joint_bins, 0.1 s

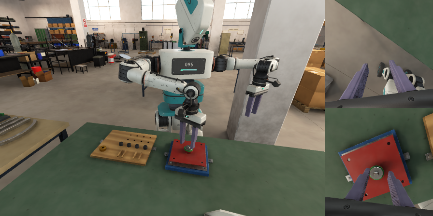R joints 95 21 -101 85 95 -81 112, 498 -78 79, 1 0 -100, -75 -66 -1, 46. L joints 94 79 -88 128 -85 95 -106, 341 330 136, 0 0 -100, 42 -91 0, 54. Torso joints 370. Base. Camera 1061 -263 539, -90 10 -43, 11 99 1

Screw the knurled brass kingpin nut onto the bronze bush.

129 142 128 138 126 127 125 92 128 128 128 128 128 128 128 107 128 128 128 128
